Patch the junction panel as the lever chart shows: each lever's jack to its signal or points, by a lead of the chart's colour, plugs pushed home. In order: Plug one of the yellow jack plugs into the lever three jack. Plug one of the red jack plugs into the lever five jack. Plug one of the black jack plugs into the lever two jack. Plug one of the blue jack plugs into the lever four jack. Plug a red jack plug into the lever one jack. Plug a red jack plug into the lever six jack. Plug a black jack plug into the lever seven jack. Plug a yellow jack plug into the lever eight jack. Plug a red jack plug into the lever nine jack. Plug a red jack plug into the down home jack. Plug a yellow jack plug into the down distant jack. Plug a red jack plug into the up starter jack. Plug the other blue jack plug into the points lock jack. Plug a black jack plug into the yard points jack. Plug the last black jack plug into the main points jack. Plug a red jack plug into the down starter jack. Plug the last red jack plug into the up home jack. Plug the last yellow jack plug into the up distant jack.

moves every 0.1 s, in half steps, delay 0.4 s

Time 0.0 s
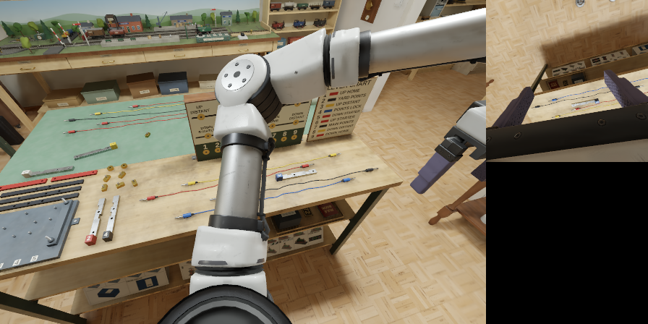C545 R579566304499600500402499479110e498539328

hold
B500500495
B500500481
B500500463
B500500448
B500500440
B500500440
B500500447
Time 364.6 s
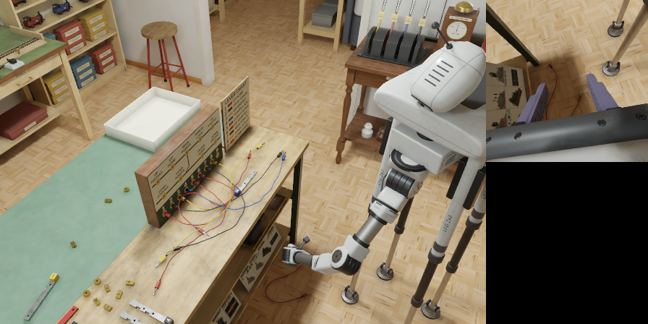C541 R560933566541571558581500442059e581830482

R500540500e498542499
R500542500e500542500
R500542500e500542500
R500544500e499544502
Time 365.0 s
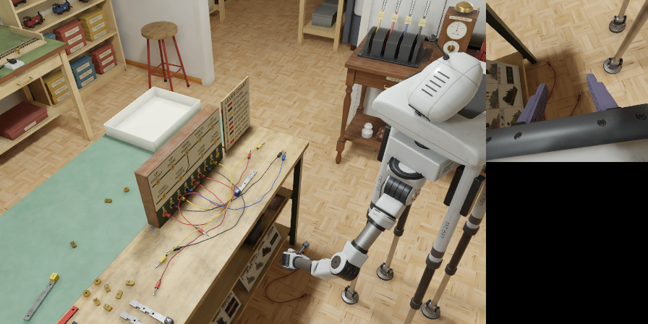C541 R560941567541571558581500442059e581839482

R500542500e500544500
R500540500e500542500
R500540500e500540500
R500540500e500540500
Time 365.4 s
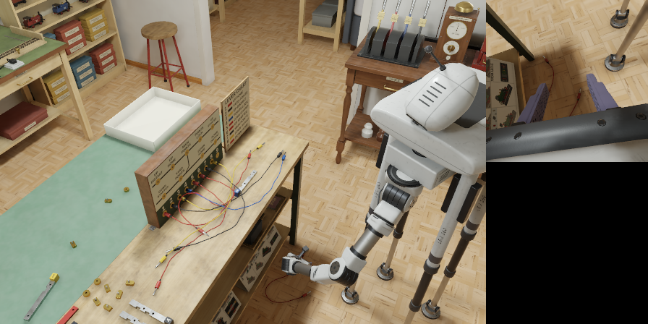C541 R560950567541571558581500442059e581848482

R500540500e500542500
R500540500e500542500
R500540500e500540500
R500540500e499540502
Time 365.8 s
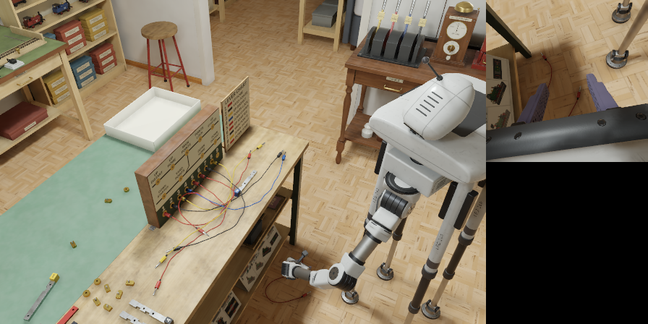C541 R560959567541571558581500442059e581857482

R500542500e499540502
R500542500e500540500
R500540500e498540499
R500538500e499540497
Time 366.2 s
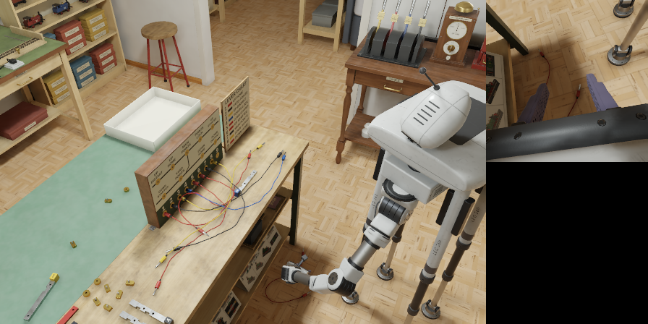C541 R560967567541571558581500442059e581866482

R500542500e500542500
R501542498e500542500
R500538500e500540500
R500540500e500540500
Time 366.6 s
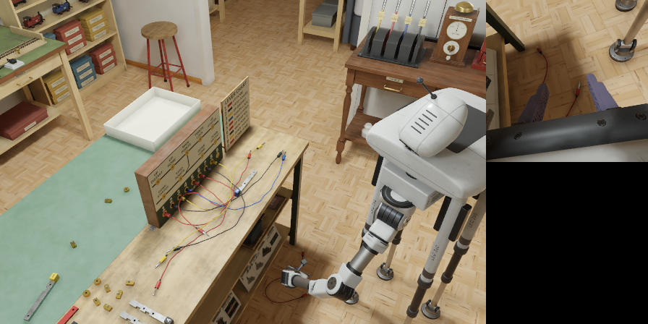C541 R560976567541571558581500442059e581874482

R500540500e500540500
R500540500e500542500
R500540500e500542500
R500542500e499542502
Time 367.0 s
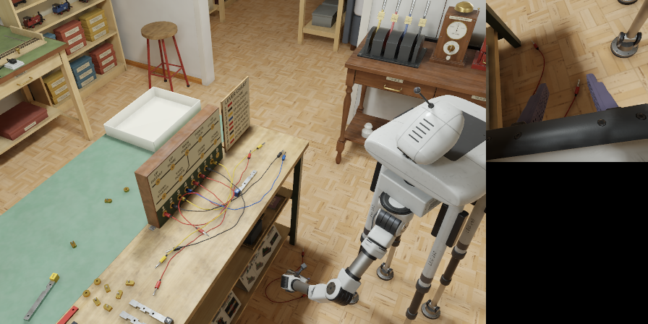C541 R560985566541571558581500442059e581883482

R500540500e499540502
R500538500e500538500
R500538500e500538500
R500538500e498538499
